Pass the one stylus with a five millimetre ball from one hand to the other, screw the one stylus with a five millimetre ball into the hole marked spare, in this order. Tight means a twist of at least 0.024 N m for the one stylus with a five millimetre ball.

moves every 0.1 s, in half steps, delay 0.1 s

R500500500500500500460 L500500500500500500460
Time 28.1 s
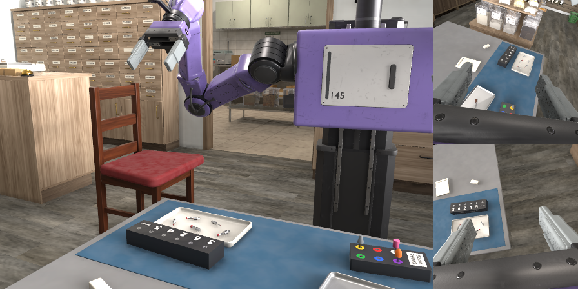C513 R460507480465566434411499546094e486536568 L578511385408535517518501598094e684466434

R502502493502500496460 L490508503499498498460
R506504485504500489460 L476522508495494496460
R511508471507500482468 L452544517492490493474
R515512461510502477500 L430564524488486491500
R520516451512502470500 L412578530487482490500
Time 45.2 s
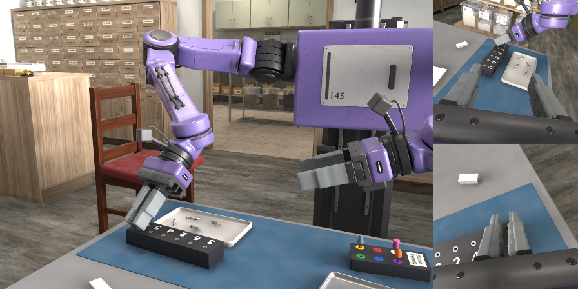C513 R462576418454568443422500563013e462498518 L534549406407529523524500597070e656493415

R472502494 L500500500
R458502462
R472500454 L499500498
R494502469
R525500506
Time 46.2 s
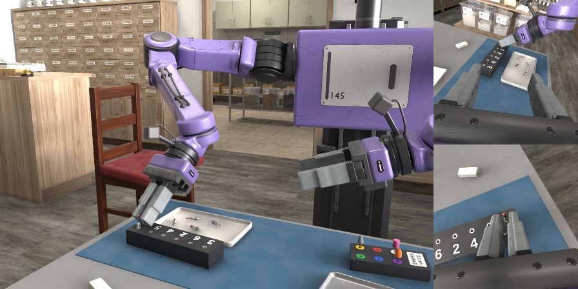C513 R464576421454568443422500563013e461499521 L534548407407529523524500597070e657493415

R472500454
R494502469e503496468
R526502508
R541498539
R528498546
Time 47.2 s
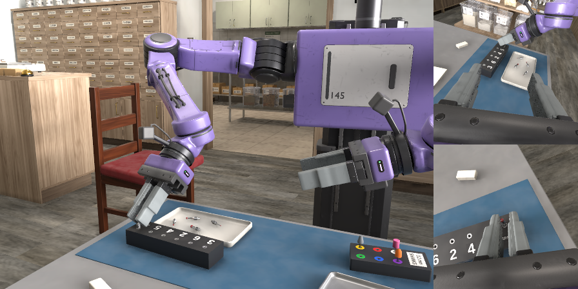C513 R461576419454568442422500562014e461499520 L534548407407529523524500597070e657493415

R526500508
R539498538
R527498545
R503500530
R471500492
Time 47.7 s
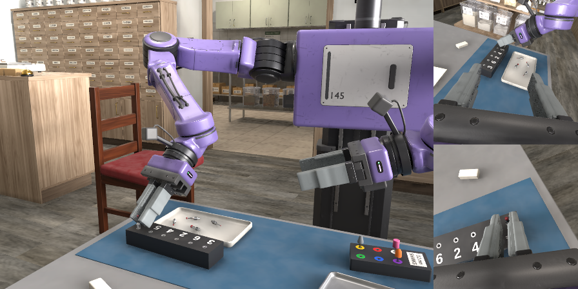C513 R464576420454568443422500563013e461499520 L534549407407529523524500597070e656493415

R459502461
R472500454
R495502471
R526500508
R541498539
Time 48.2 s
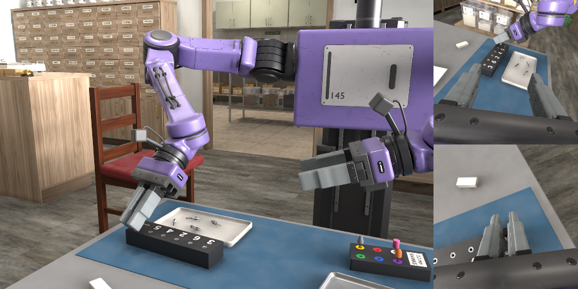C513 R459576415454568443422500563013e462498516 L534549406407529523524500597070e657493415

R527498545
R502498529
R471500492
R459502463
R474502457
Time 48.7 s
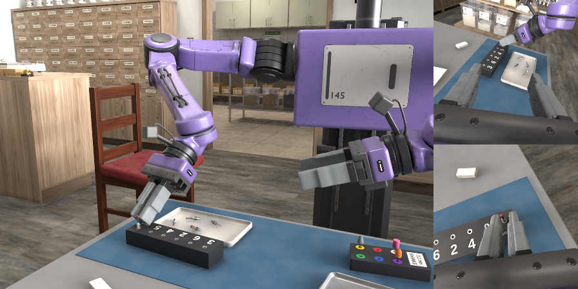C513 R462576420454568442422500562014e461499520 L534548407407529523524500597070e657493415

R497502470
R525500506
R538498536
R527500545
R502498529
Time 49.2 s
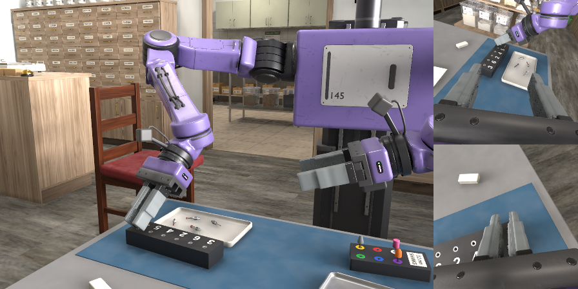C513 R463576419454568443422500563013e461499520 L534549406407529523524500597070e656493415

R472500494
R461502467
R475502458
R498502471
R524500504
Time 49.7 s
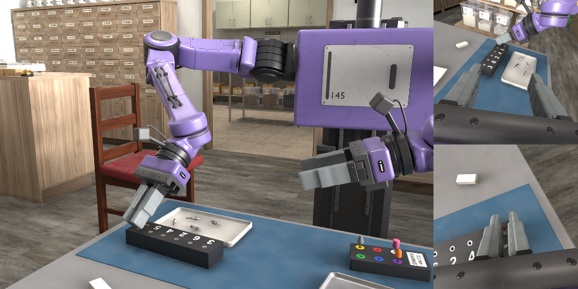C513 R459576416454568443422500563013e462498516 L534549406407529523524500597070e657493415

R540498535
R538496549
R527492542
R510494525
R503498510
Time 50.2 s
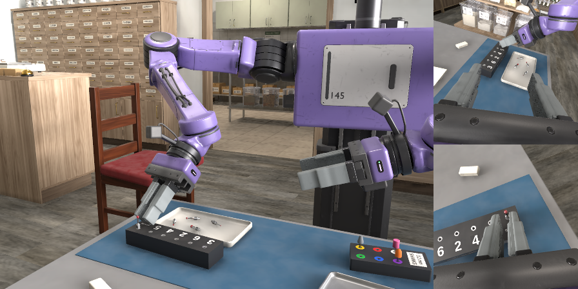C513 R466575423454568443422500563013e461500523 L534548407407529523524500597070e657493415

hold
hold
hold
R489502489500500500506
R480506478
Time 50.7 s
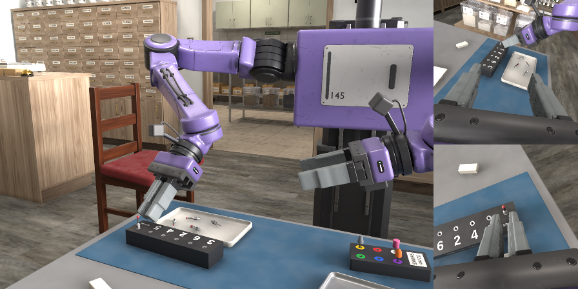C513 R466575423454568443422500563017e461500524 L534549406407529523524500597070e657493415

R477506483
R478502494
R473500488
R468498472
R485500461
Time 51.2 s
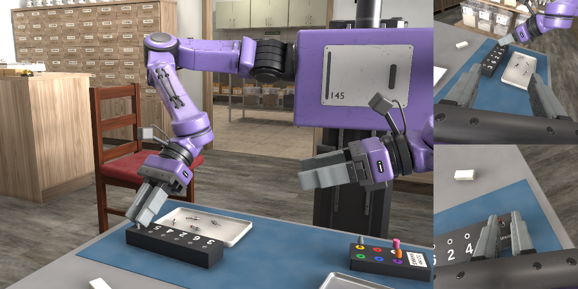C513 R460576419454568442422500562020e461499520 L534548407407529523524500597070e657493415

R507502467
R532500496
R538496526
R516498541
R493498533
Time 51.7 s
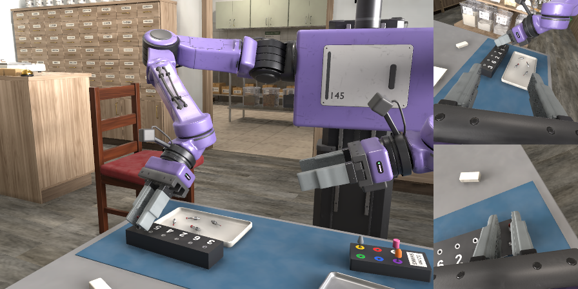C513 R463576418454568443422500563019e462497517 L534549406407529523524500597070e656493415

R470500503
R465502474
R485502461
R507504467
R530500497
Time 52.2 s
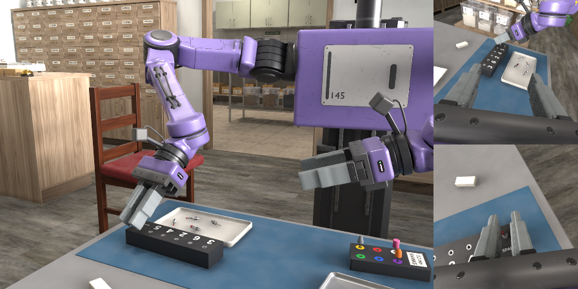C513 R459576416454568443422500563019e462498518 L534549406407529523524500597070e657493415

R536496523
R514498525
R493500511
R483500498
hold
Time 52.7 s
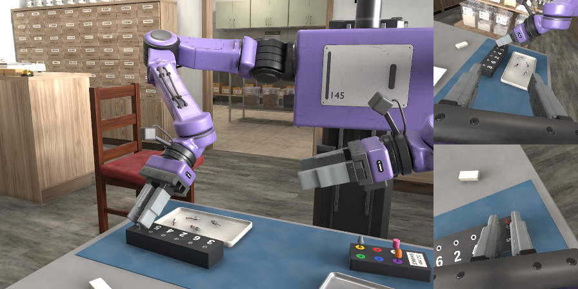C513 R462576418454568443422500562019e462498518 L534548407407529523524500597070e656493415

hold
hold
hold
hold
R500500500500500500481
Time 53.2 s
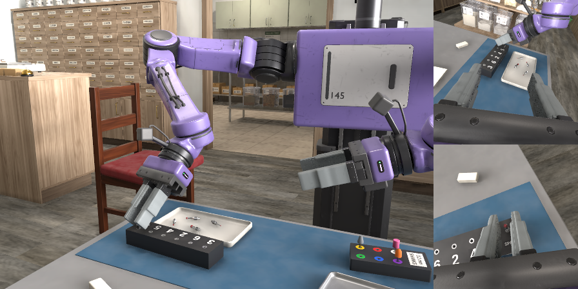C513 R461576418454568443422500563019e462498518 L534549406407529523524500597070e657493415

hold
hold
hold
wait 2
R500500503500516500500
R500500503500530500500
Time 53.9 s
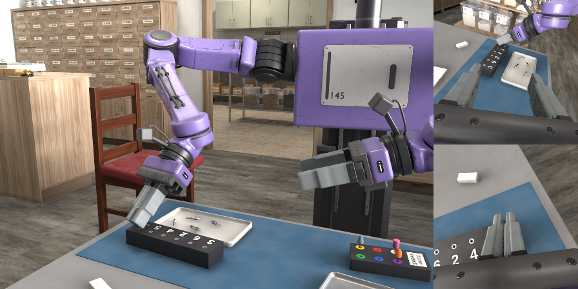C513 R461576418453568443423500564006e462497518 L534549406407529523524500597070e657493415

R498500504500542500500
R498500504500544500500
R498500504500544500500
R498500504500544500500
R498500504499544498500
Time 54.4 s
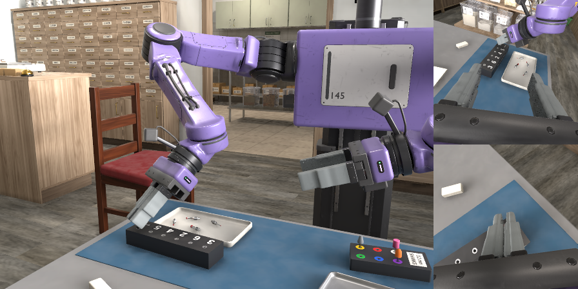C513 R461576418438568460445499584006e464494506 L534549406407529523524500597070e657493415

R498500504499542498500
R498500504500530500500
R498500501
hold
hold
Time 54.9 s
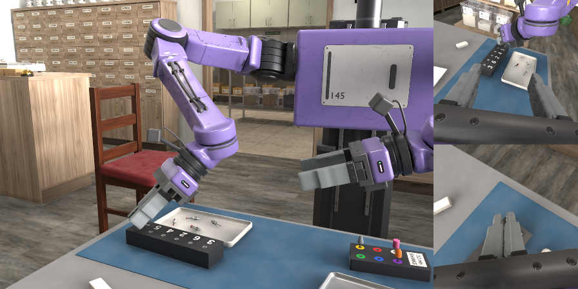C513 R461576419431568476466500594006e468493496 L534549406407529523524500597070e657493415

R498500501500500500520
hold
hold
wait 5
R502500499
hold
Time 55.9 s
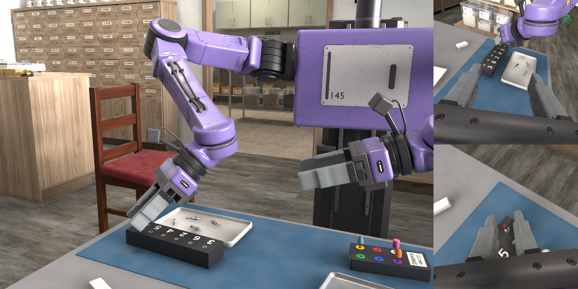C513 R461576419431568476466500594026e468493496 L534549406407529523524500597070e657493415

R502500499
hold
hold
R510488503500500500534
R521474507
R533458513498498501500
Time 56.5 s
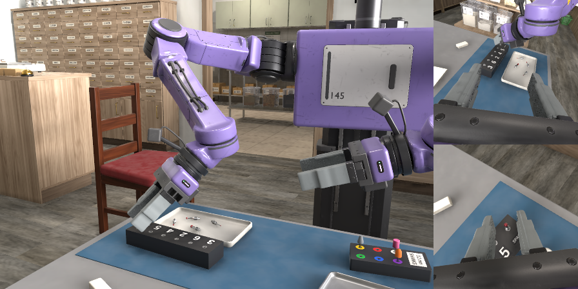C513 R462575419431568476466500594049e468492495 L534549406407529523524500597070e657493415

R542446521498494501500
R546436530498484501500
R548432539500474503500
R547432544498468504500
R544434547498464504500
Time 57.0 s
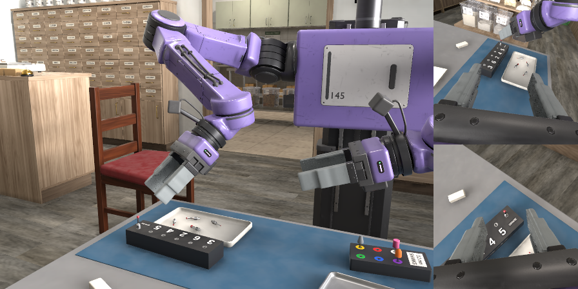C513 R472560426434566465454500589060e466486507 L534549406407529523524500597070e657493415

R540440542498466504500
R537448537498468504500
R528460529500476503500
R520472520500484503500
R510484510
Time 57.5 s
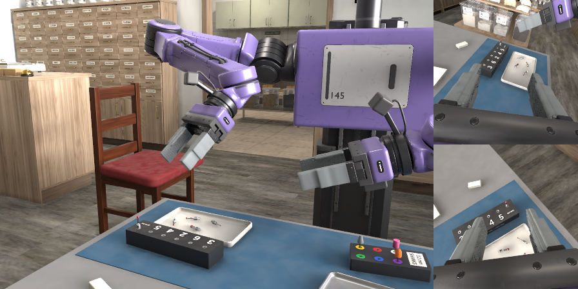C513 R479549434442564450435500576060e462491525 L534549407407529523524500597070e657493415

R505494504500496500500
hold
hold
hold
hold
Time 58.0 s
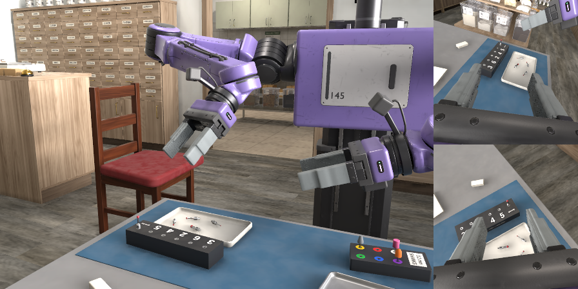C513 R480549434443564449434500575060e462492527 L534549406407529523524500597070e657493415

hold
hold
hold
hold
hold
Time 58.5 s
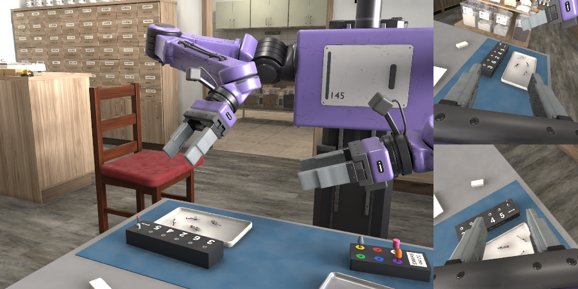C513 R480549434443564449434500575060e462492527 L534549406407529523524500597070e657493415

done
